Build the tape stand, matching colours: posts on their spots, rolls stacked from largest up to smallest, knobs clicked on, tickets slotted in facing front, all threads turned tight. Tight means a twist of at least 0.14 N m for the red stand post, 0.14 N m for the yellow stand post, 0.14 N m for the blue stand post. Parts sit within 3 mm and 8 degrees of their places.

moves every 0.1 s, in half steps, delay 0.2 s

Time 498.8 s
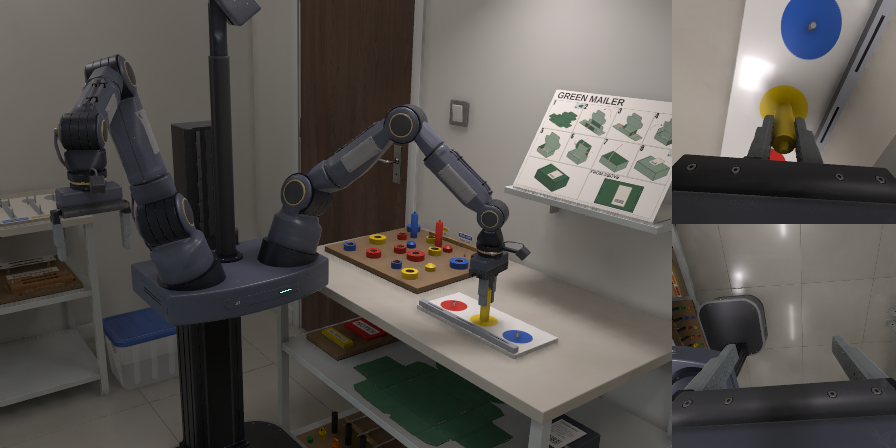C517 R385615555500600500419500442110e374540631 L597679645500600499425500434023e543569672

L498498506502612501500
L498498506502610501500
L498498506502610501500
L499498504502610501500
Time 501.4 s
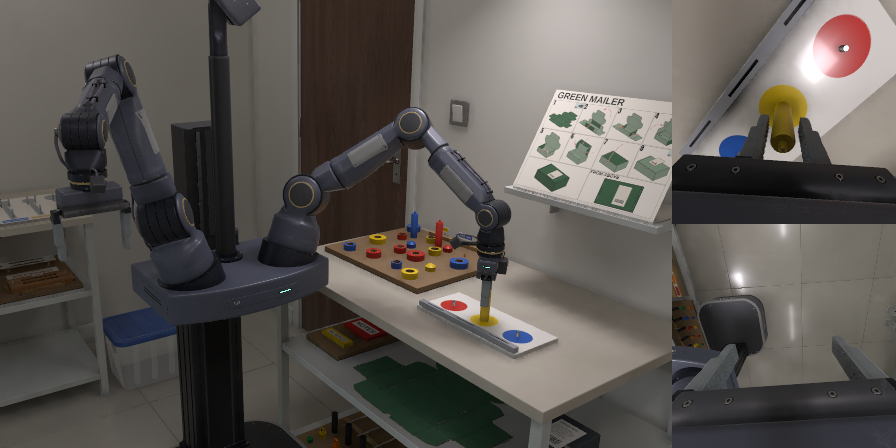C517 R385615555500600500419500442110e374540631 L596676646500600500531500595034e549572691

L489420549500482500500
L481454578500462500500
L477482604500434500500
L476496612500410500500
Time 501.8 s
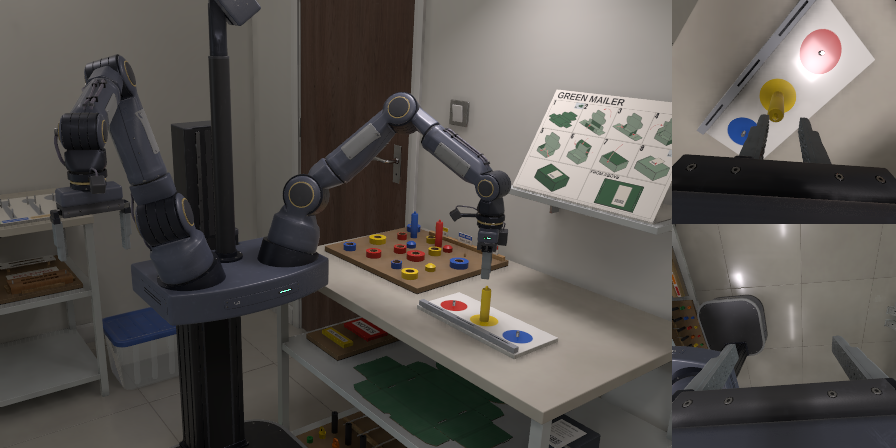C517 R385615555500600500419500442110e374540631 L595660650500600500527500596034e543564695

L478502614500398500500
L478504614500394500500
L477502616500392500500
L480502615500394500500
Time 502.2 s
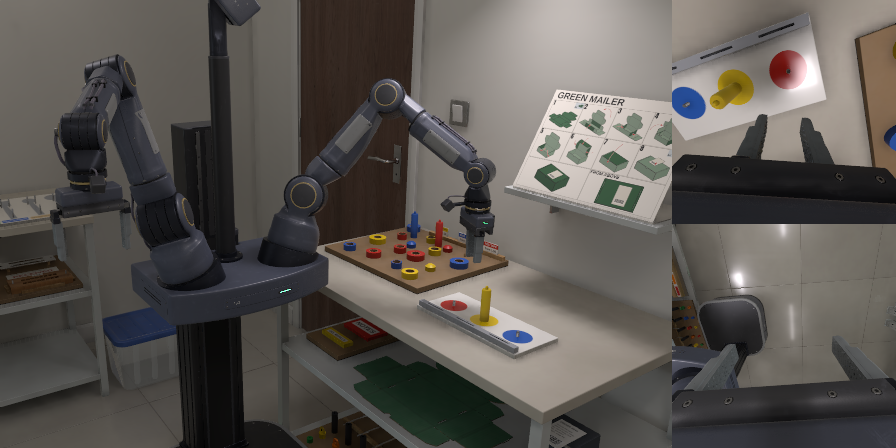C517 R385615555500600500419500442110e374540631 L591658672500600500470500595038e534556703

L481502618502392501500
L485504612502396501500
L487504613500396500500
L487504617500394500500
